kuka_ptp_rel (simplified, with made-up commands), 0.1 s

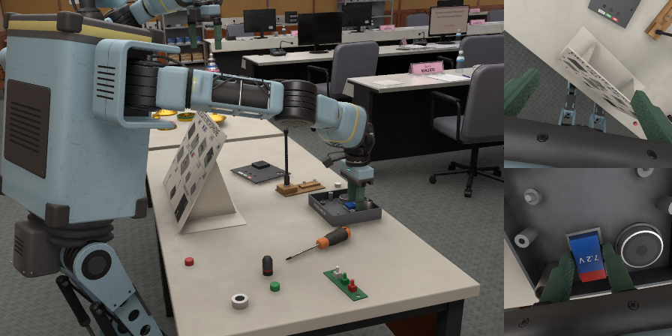R joints 92 40 -110 50 101 -64 -143, 568 -431 29, 0 0 -100, 47 88 -1, 35. L joints 121 18 -73 77 -78 114 -116, 481 90 465, 0 0 -100, 0 -100 0, 110. Torso joints 493. Base. Camera -567 -1171 608, 66 68 -33, 71 -71 -4

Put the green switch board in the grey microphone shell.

R: PTP_REL {A1 0.13, A2 0.10, A3 -0.03, A4 0.32, A5 -0.08, A6 -0.04, A7 0.22}
R: GRIP(44.0)
